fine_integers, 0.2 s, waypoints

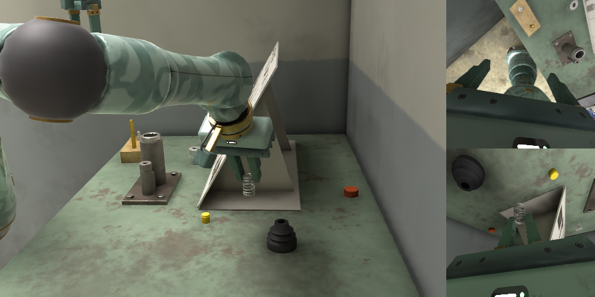R 467 -387 99, 42 26 -87, -54 84 -1, 20. L 395 115 306, 0 0 -100, 0 -100 0, 110. Base. Camera -6 -985 400, 55 78 -31, 81 -59 -5
46721,-38692,9937,-7433,25280,1904,1966,39542,11462,30620,-31411,-13,32,11000,0,0,0

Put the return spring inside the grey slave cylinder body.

43614,-35081,12692,-9104,24889,2391,1557,39554,11473,30617,-31412,-13,14,11000,-2,9,3
